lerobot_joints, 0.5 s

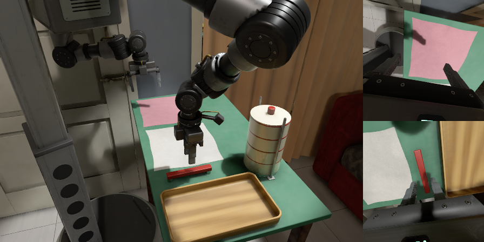R joints 53 60 -120 121 -37 -44 155, 216 -363 92, 0 0 -100, -36 -93 0, 36. L joints -2 10 -42 114 13 -102 95, 332 105 121, 9 0 -100, 90 -42 8, 110. Torso joints 945. Base. Camera -169 -852 625, 49 68 -54, 80 -60 -1
{"right_j1.pos": 52.9, "right_j2.pos": 60.3, "right_j3.pos": -120.2, "right_j4.pos": 121.4, "right_j5.pos": -36.9, "right_j6.pos": -44.4, "right_j7.pos": 154.9, "right_grip.pos": 33, "left_j1.pos": -1.6, "left_j2.pos": 9.8, "left_j3.pos": -42.3, "left_j4.pos": 113.6, "left_j5.pos": 12.9, "left_j6.pos": -102.4, "left_j7.pos": 95.4, "left_grip.pos": 100, "t1.pos": 944.6, "forward.pos": 0.0, "left.pos": 0.0, "turn_left.pos": 0.0}

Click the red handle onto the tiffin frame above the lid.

{"right_j1.pos": 45.6, "right_j2.pos": 56.0, "right_j3.pos": -119.2, "right_j4.pos": 110.4, "right_j5.pos": -27.5, "right_j6.pos": -41.7, "right_j7.pos": 147.0, "right_grip.pos": 33, "left_j1.pos": -1.6, "left_j2.pos": 9.8, "left_j3.pos": -42.2, "left_j4.pos": 113.6, "left_j5.pos": 12.9, "left_j6.pos": -102.4, "left_j7.pos": 95.4, "left_grip.pos": 100, "t1.pos": 944.6, "forward.pos": -0.1, "left.pos": 0.0, "turn_left.pos": 0.0}
